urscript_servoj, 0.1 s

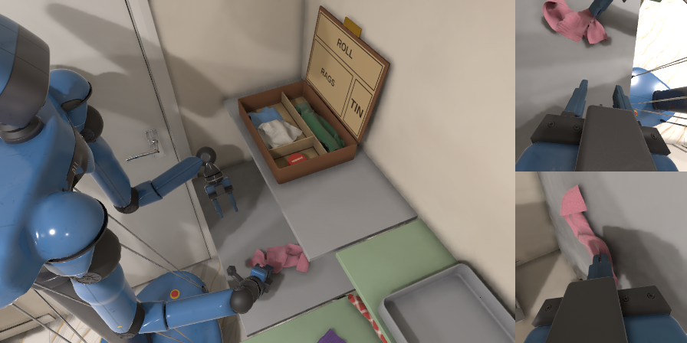R joints 10 -13 103 45 -62 26, 478 -145 31, 58 53 -62, -46 -41 -79, 2. L joints 6 -5 112 44 -103 -83, 417 102 94, 7 -67 -74, -100 -5 -5, 49. Torso joints 662. Base. Camera 303 -669 1196, 20 63 -75, 93 -36 -5
servoj([0.1753, -0.2271, 1.8045, 0.7872, -1.0743, 0.4541]) # right
rq_move(249) # right
servoj([0.1090, -0.0812, 1.9504, 0.7600, -1.7895, -1.4480]) # left
rq_move(123) # left
set_torso([0.662])
set_base([0.000, 0.000, 0.0000])

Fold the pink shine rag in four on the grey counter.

servoj([0.1169, -0.2492, 1.8822, 0.6715, -1.0595, 0.6204]) # right
rq_move(254) # right
servoj([0.1097, -0.0820, 1.9514, 0.7604, -1.7898, -1.4485]) # left
